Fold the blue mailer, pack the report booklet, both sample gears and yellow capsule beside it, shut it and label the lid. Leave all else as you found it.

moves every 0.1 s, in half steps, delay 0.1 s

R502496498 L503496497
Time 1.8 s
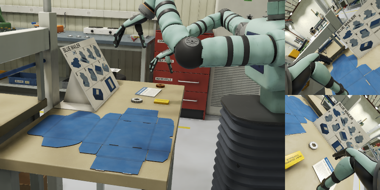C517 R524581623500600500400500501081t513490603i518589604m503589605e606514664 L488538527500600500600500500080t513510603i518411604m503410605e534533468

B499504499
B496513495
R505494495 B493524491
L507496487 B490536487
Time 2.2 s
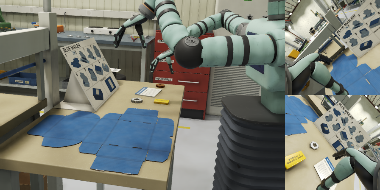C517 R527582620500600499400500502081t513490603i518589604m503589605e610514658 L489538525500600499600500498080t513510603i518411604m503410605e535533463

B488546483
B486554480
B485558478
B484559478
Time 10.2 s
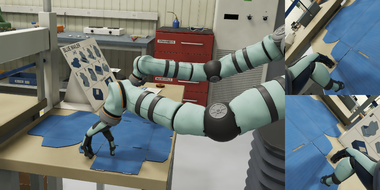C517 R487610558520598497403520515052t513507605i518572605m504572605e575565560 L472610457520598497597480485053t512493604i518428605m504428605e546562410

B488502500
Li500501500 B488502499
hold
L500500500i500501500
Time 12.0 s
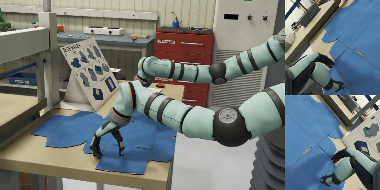C517 R494610552519598497403520515054t513507605i517576605m504572605e581568558 L480610456519598497597481485055t512494604i518425605m504427605e552565405

R541502472i501498500 L546500468i500502500
R546502469i501497500 L549500464499502496500i500503500
R550502468499502496500i501496500 L549500464
R550502468i501496500 L544500469500502498500i500503500m499501500
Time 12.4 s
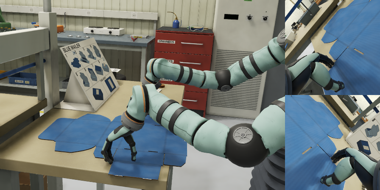C517 R503610546519598497403520516054t513507605i518575605m504572605e588575560 L490610449520598497597480484054t512494604i518427605m504427605e557570394

R547502472i501495500 L537500474i500503501
R540502476 L530500478
R531502480498502498500i500496501 L524500485m500501500
R527500481 L514500491m501500500
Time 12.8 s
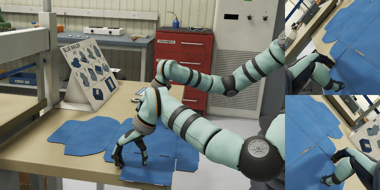C517 R511610541520598496403520517052t513507605i518571605m503572605e593580560 L497610444519598497597480484053t512494604i518428606m503428605e562572387

R524500485
hold
Li500501500
R505502497
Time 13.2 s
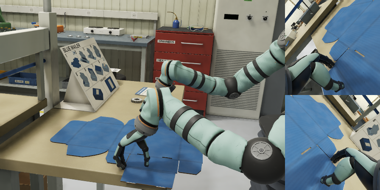C517 R513610539520598496404520517052t513507605i517572605m504572605e595582560 L497610444520598497597480484052t512494604i518429606m504428605e562572387

hold
R509502498 L507500504i500500499
R520502502 L519500506
R525492506500498500500 L521494505500504500500
R518466502502498502500i501498500 L503478495502506502500i501500500
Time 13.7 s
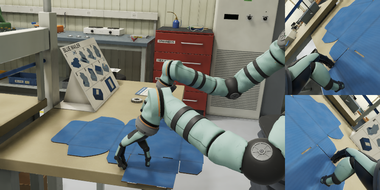C517 R516610539520598496403520517052t513507605i517572606m504572605e598583561 L499610444520598497597480483052t512494604i517429605m504428605e563573386

R517450481502496511500i501499500 L485466486506516508500i501500500
R538462443500490527500i500501500 L479472491514534522500i501499500
R561480413501486539500i500502500 L482484500520548531500
R572490401502486544500i499502500 L485490505523554534500
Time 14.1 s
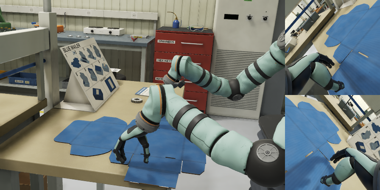C517 R522602531505600498401505512052t513507605i518570606m504572605e606588561 L496605443509600501593492464053t512494604i518429605m504428605e565572380

R572494401500486543500 L484492507525556534500
R570496401500484545500e572532492 L482496508525556536500
R570496401500484545500e567524493 L480498508525554536500
R569498403500486543500e562520488 L480498506525554534500
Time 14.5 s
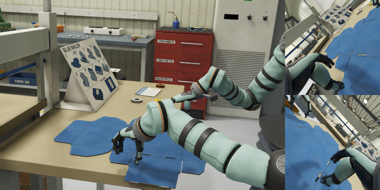C517 R536601510471596498404471501053t513507605i517572606m504572605e621596558 L491604445487597520568523430053t512494604i518428605m504428605e570574375

R563506414501486539500e554516488 L480498506525554534500
R545522438500490529500e540510497 L480498506525552536500
R526536467498494516500 L483504511525552534500
R511538486 L489512520524550528500
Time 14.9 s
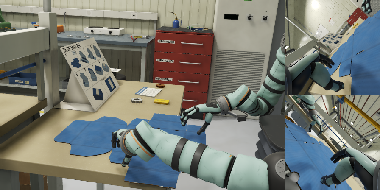C517 R546604494449586496415448493053t513507605i517572606m504572605e631598556 L486604447477586545526550417053t512494604i518428605m504428605e567577384

R505534497500498502500 L497514522520540521500
R502528500 L501506513510520510500
R502518500 L504498511503506503500
R504508501t499499500 L507496522
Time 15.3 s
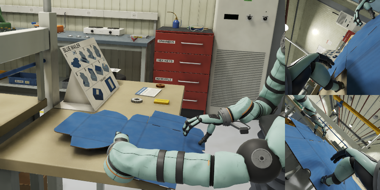C517 R547611493447585495416447493052t513507605i517572606m504572605e633598557 L485606451479577560500562421053t512494604i518428605m504428605e562575393

L508496535
L509498541
R500492500t499498499 L508498537
R500478500 L506496520
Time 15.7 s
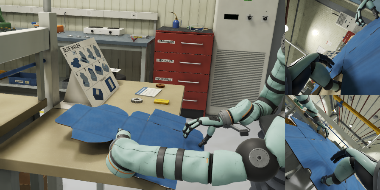C517 R547612493447585495415447493052t513507605i517572606m504572605e633598557 L486606459479577560500562421053t512494604i518428605m504428605e562577396

R498464502502494498500t500493499i500505499m500505500
R487460505510482494500i500505500e452480530
R471466510517470488500t500496500i500504500m500504500e422460554
R458482515524456483500t500496501i500504500m500504500e400434570
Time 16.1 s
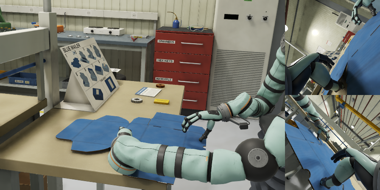C517 R545605493451587495415451482062t512501604i517576605m504576605e623594563 L487606460479577561500562421053t512494604i518428605m504428605e562577397

R451494518528448478500i500503500m500504500e390408577
R451496518530446476500t500496500i500505500m500506500 Lt501499500
R451494518530444478500m500504500
R451496518528444476500t500496500i500504500m500504500
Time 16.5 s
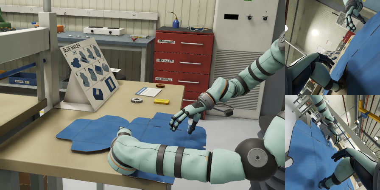C517 R534605497466594499424472441071t512498604i517581605m503581605e600572577 L486606460479577560500562421053t513494604i518428605m504428605e563577397

R453500518526450477500i500503500
R460512515522458483500
R471522510515470487500
R487526503508486494500
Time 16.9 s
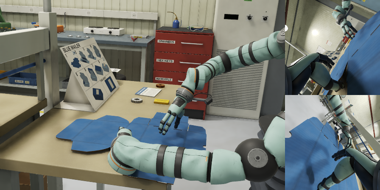C517 R525607501479597508447496415078t512494604i517585605m503584605e586555577 L486606460479577560500562421053t513493604i518428605m504428605e563577396

R498526500 Lt499499501
R504524501
R503520503
R502522502500500498500t502501500
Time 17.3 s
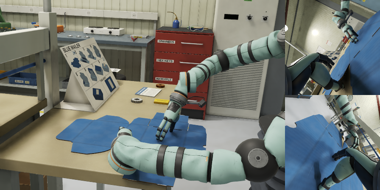C517 R524611501480598509450498413078t510493604i516585605m503584605e586556575 L487606460479577561500562421053t512494605i518428605m504428605e563577397

Ri502499500
Rt504502500
Rt505502501i503499500 Lt501499499
Rt505503501i504499500
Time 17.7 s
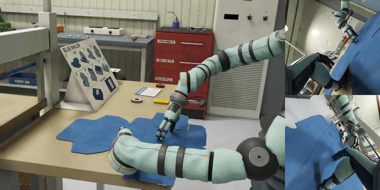C517 R524611500481598509450498413079t510492604i516584605m503584605e585556575 L487606460479577561500562421053t512494605i518428605m504428605e562577397

Rt506503501 Lt501498499
Rt506504501i504499501 L497498503
Ri504499501 L497498505
Rt506505502i504499501 L497498503
Ri504499501
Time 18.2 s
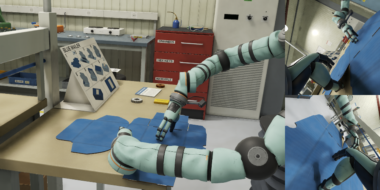C517 R524611501481598509450498413079t511493604i517585605m503584605e585556575 L486606460479577561500562421053t513494604i518428605m504428605e562577398

R503522503t506505502i504499501
hold
Rt507505501i504499500 L499492514494504501500
Rt505504501i503500500 L497480538481514502500t500499501
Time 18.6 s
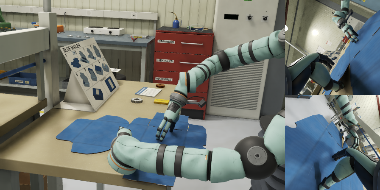C517 R524611501481598509450498413078t511494604i517585606m503584605e585556575 L486606461479577560500561421053t513493604i518428605m504428605e561576398

Rt502511502i501495501m500497500 L502470556470520504500
Rt502520502i500489502m500494500 L507464559462520506500
Rt502518502i501490502 L513468560460518505500t500498500
Rt502513503i501493502m500498501 L515478561464514506500
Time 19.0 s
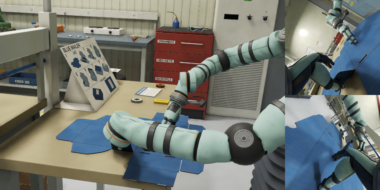C517 R524611501481598509450498413076t510494604i516585605m503581605e585556575 L487601471483589543486541410053t513494605i518428605m504428605e553567404

Rt503510502i502494501m500501500 L514490563472508506500i499503501m500501500
Rt503507501i502495501m500502500 L512504562481504504500t500491500i499508501m500503500
Rt503506501i502497501m500503500 L510518554487502501500t500487500i499510500m500504500
Rt503505501i502497501 L511528543t500494500i500504500m500502500
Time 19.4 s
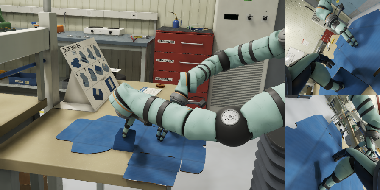C517 R524611501481598509450498413077t510494604i516585605m503580605e585556575 L490601484482595526480522405048t513492605i517433606m504430605e551563412

Rt503504501 L508518520498500502500t500494499i500504499m500505499
Ri502498500m500502500 L501494486493500505500t500494499i500505499m500506499
Rt503503501 L498480465489500504500t501493499i500506499m500506500
L499480461489498504500t501492499i500506499m500505500
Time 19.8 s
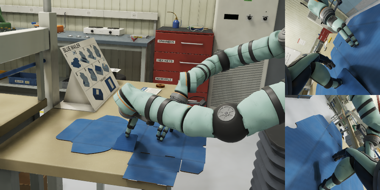C517 R524611501481598509450498413078t510493604i516585605m503582605e585556575 L491602485480596521479517404033t513483604i517439605m504435604e551563411

Rt503503501i502499501 L499486461489500504500i500505500m500504500
L497490460487500503500t500498500i500503500m500504500
L495494460485500503500t500498500i500503500m500504500
Rt503502501 L494496462485500503500t500496500i500503500m500504500
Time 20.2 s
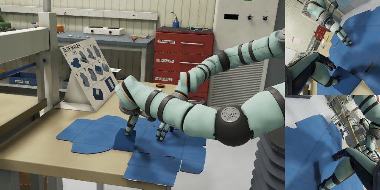C517 R524611501481598509450498413078t510493604i516585605m503583605e585556575 L491599476477597511479507402022t513478603i517445604m504440605e550561404

Rt503504501i502498500 L496498470489500502500t500494499i500504500m500504500
Rt503505501 Lt500493498i500505499m500504499
Rt503508502i502496501m500499501 L498500498498500500500t499500501i500501501m500503501
Rt503507502i502496501 Lt499501502i500501501m500503501
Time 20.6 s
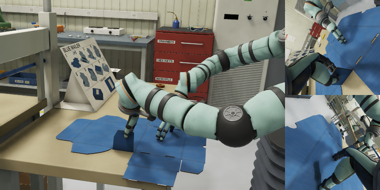C517 R524611500481598509450498413079t510493604i516585605m503583605e585556575 L490599471476597506479501402012t513472603i517449604m504445604e550560402

Rt503505501i502497501 Lt500501502i500501501m500503501
Rt503504501m501500500 Lt500498501i500504500m500505500
Ri502498501 Lt500495500i500505500m500505500
Rt503504501 Lt500494500m500505500
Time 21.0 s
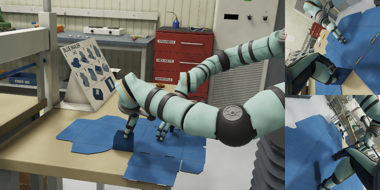C517 R524611500481598509450498413079t510493604i516585605m503583605e585556575 L490599471476597505479500402010t513473605i517451605m504449605e550560402

Rt503503501m500501500 Lt500494500i500505500m500505500
Ri502499500 Lt500494500i500505500m500505500
Lt500494500m500505500
Lt501492497i500504498m500502499
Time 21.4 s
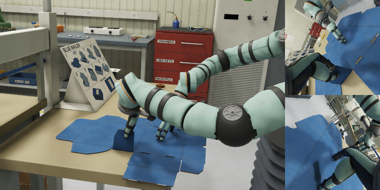C517 R524611500481598509450498413079t510493604i516585605m503583605e585556575 L490599471476597505479500402001t513468605i517455606m504455606e550560402

Lt502484493i499509495m500504497
Lt503476488i499514492m500506495
L510496500498500498500t503478489i499514493
L530488496497500497500t503478490i499515493m500508496
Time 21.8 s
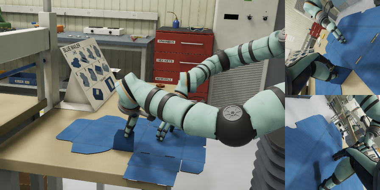C517 R524611500481598509450498413079t510493604i516585605m503583605e585556575 L490600471476597505479500402000t513466604i517456605m504455605e550560401

L544490496493496496500t503479490
L549496499489490493500i498515493
L550504505487478493500
L546514513487466493500t504477489m501505498
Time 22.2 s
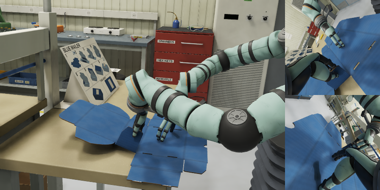C517 R524611500481598508451497413080t510493604i519586605m503584605e585556575 L499598470479598497486494401000t511467604i520456605m503456604e551561395

Rt503503501 L541522518494454490500
L535532518507442489500t507477490i497515493
L527538516516444493500
L517542514515454497500t508479491i497517492m500507497
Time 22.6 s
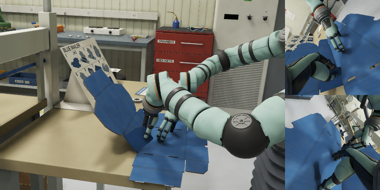C517 R524611500481598508451498413080t510493604i519586605m503584605e585556575 L507603473486599490523494403000t510465604i519455606m504455605e555566392

L509542512511468498500
L504538509504482499500i497519491
L501536504502490500500
L498532502
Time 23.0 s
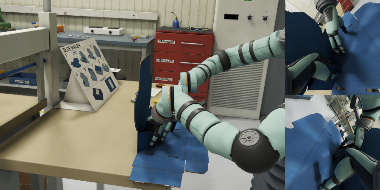C517 R524611500481598508451498413079t509493604i518586605m503584605e585556575 L509609475487599494543500410000t513466604i518455606m503458604e559571393

L498532500t502478490i499515493
L498528500
hold
hold
R499500512t504513502i500491502m500493500
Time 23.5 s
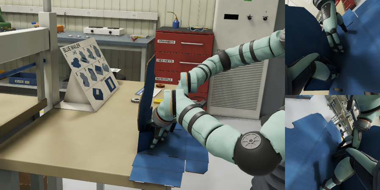C517 R524611500481598509451498413079t509493604i518586605m503584605e585556575 L509611475486599495544501410000t514466604i518456605m503458604e559572393

R501482521500500500500t504530502i499481503m500488500
R501468533496498501500t504544496i499471502m500483499
R500466543496498501500t504542490i499472498m500484498
R500476547496500501500t504536483i500470490m500479496
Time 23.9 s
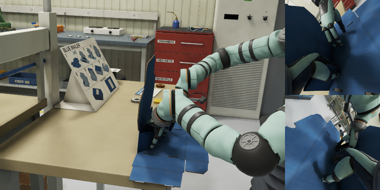C517 R525607506480598507452497413029t513526605i517564608m503570605e588552581 L509611476487599495544501410000t514467605i518457605m503459603e559572393

R499506487500500500500t499480501i501506498m500497501 L500498500500500500500
Rm500503502
hold
Rt499486502
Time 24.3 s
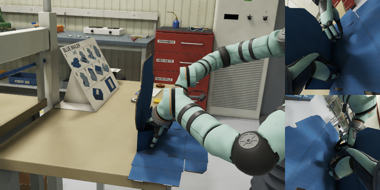C517 R524607506480598507452497413029t513522603i518562605m503564605e588553580 L509610476487599495544501410000t515467605i518456605m503458604e559572393

hold
R504498499
hold
Lm501506496
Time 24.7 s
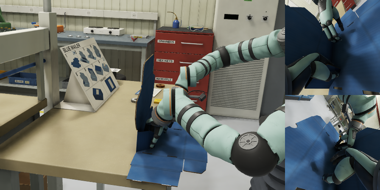C517 R525607506480598507452496413040t512513604i518565605m503565605e588552580 L509610476487599495544501410000t514467605i518456605m503457604e559572393

R503496507t500495500i500505500m500505500 L502510498
R503490521498500500500t500494500i500506500m500506500 L505520495498500498500
R501486531496500499500t500501500i500499500m500499500 L508522494
R501486533496500501500 L505522495m499505498
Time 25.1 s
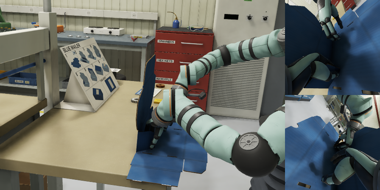C517 R525605510480598506452495413048t512509604i518570605m503570605e590550583 L509611475487599495544501410000t514466604i518456605m505457604e560572392

R500486535496500501500t500506500i500494500m500494500
R497486538496500501500t500505500i500495500m500495500
R497488542496500501500t500510500i500491500m500490500
R498488545494500501500t500511500i500488500m500489500
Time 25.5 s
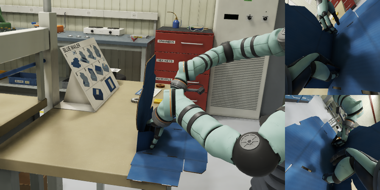C517 R525602518479598502452491413033t513516605i518562605m503562606e595547588 L509611475487599495544501410000t514466604i518456605m503457604e560572392

R498486545494500501500t500511500i500488500m500487500
R496486544496500501500t500509500i500495500m500494500
R492490552484498507500t500503500i500495500m500495500
R482496568468496515500t500502500i500499500m500499500
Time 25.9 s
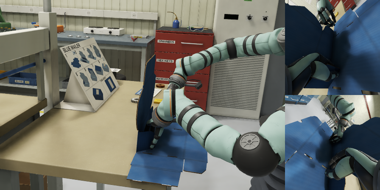C517 R524600529477597494453483414011t513527605i518552605m503551606e601545593 L509611475487599495544501410000t514466604i518456605m503457604e560572392

R467500583456496523500t501509497i499492498m500495498 L505522495496500499500
R456506586447496527500t500502500i500498500m500499500
R446510564455498525500t501508497i500494498m500497498e504606448 L503522495
R437512523476500515500t501514494i500490496m500495498e464568441
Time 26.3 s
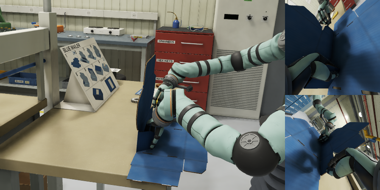C517 R514600545462584461462447424003t513532604i518547605m503548605e608564588 L509611476487599494544501410000t514466604i518456605m503457604e559572392

R446510484t500498501i500502501m500501501e451530452
R466504459m500503501
R495500458504502501500t500493503
R531500474506500499500i500502500
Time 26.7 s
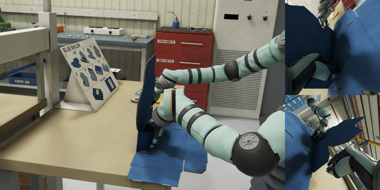C517 R507602539460582460462445426005t513531604i518548606m503549605e602568582 L509611476487599495544501410000t514466604i518456605m503457604e559572393

R550500481513498497500
R550498477524498495500
R545498463535496490500
R536496449544494485500
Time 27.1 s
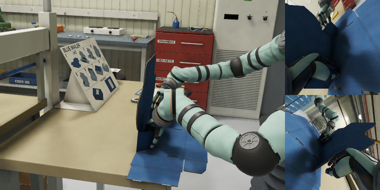C517 R517602534464590474461461417007t513530605i518549605m503549605e607561589 L509611476487599494544501410000t514466604i518456605m503457604e559572392

R525496442546496488500
R518496440541498489500
R510498437532500493500
R499504432523500499500i500502501m500508504
